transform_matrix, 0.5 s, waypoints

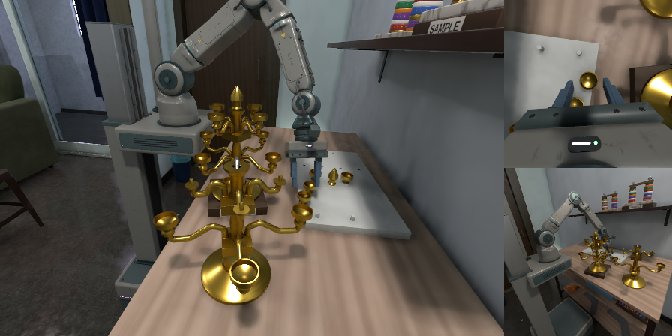R 534 -259 87, 9 -36 -93, -97 -23 0, 56. Base. Camera 439 -885 439, -9 89 -45, 99 12 3
matrix: 0.212 -0.974 0.086 0.534 -0.904 -0.229 -0.361 -0.259 0.371 -0.001 -0.929 0.087; gripper: 0.056
base: 0.000 0.000 0.000

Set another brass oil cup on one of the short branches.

matrix: 0.220 -0.971 0.088 0.534 -0.903 -0.237 -0.359 -0.265 0.370 -0.001 -0.929 0.052
